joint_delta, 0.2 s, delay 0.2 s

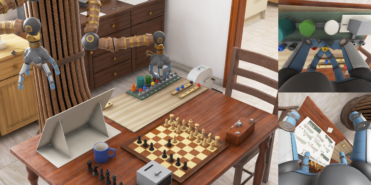R joints 96 78 -90 129 80 -97 -58, 451 -498 1089, 0 0 -100, 0 100 0, 195, tips 0 -110 179, 109 0 179, 0 109 179, -109 0 179. L joints -61 44 103 110 -44 -92 -95, 552 317 823, 2 6 -100, -73 69 3, 14, tips 0 18 175, 16 6 173, -4 -16 174, -16 -6 174. Torso joints 445. Base. Camera 2087 -1455 2042, -61 62 -49, 72 70 -1

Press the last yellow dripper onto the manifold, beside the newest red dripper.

R500500500500500500500500t500500500i500500500m500500500r500500500 L498498503498501502501486t500489493i484494490m504517490r519506488 B500500500
